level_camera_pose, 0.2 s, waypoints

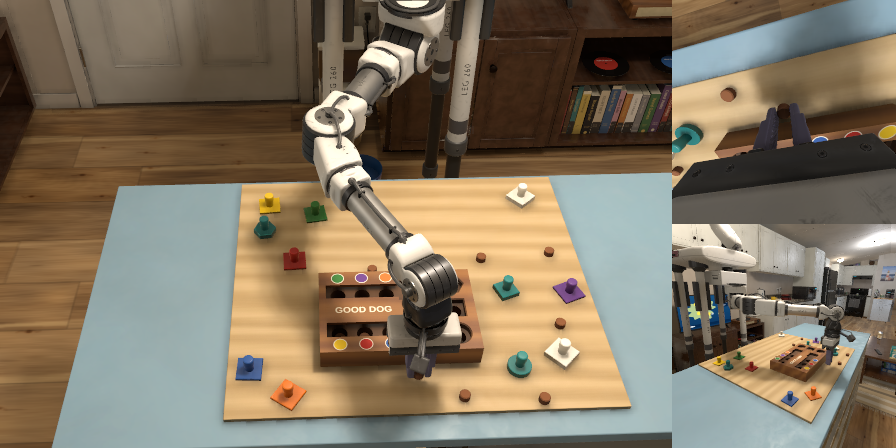R 138 1043 704, 1 100 0, -100 1 -5, 18. Base. Camera 1093, 0 71 71, 100 0 0
R535761426501600500400501495018 B500500500

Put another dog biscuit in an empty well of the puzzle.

R533753429501600500400501495014
